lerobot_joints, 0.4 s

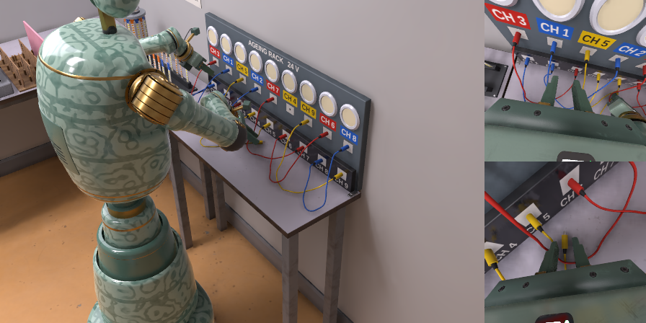R joints 52 1 -83 73 42 -112 141, 507 -17 29, 56 -31 -76, -49 -87 -1, 27. L joints 37 49 -41 130 60 -105 87, 488 238 205, 64 -1 -76, -1 -100 0, 28. Torso joints 342. Base. Camera -422 -1339 1149, 44 67 -60, 81 -58 -5
{"right_j1.pos": 51.6, "right_j2.pos": 0.5, "right_j3.pos": -82.5, "right_j4.pos": 73.3, "right_j5.pos": 42.4, "right_j6.pos": -112.5, "right_j7.pos": 140.8, "right_grip.pos": 25, "left_j1.pos": 36.7, "left_j2.pos": 48.6, "left_j3.pos": -40.5, "left_j4.pos": 129.8, "left_j5.pos": 59.8, "left_j6.pos": -104.7, "left_j7.pos": 87.0, "left_grip.pos": 25, "t1.pos": 342.3, "forward.pos": 0.0, "left.pos": 0.0, "turn_left.pos": 0.0}

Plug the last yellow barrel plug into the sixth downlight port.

{"right_j1.pos": 51.2, "right_j2.pos": -1.0, "right_j3.pos": -82.8, "right_j4.pos": 68.8, "right_j5.pos": 41.0, "right_j6.pos": -109.8, "right_j7.pos": 141.2, "right_grip.pos": 25, "left_j1.pos": 36.7, "left_j2.pos": 48.6, "left_j3.pos": -40.5, "left_j4.pos": 129.7, "left_j5.pos": 59.8, "left_j6.pos": -104.7, "left_j7.pos": 86.9, "left_grip.pos": 25, "t1.pos": 342.2, "forward.pos": 0.0, "left.pos": 0.0, "turn_left.pos": 0.0}
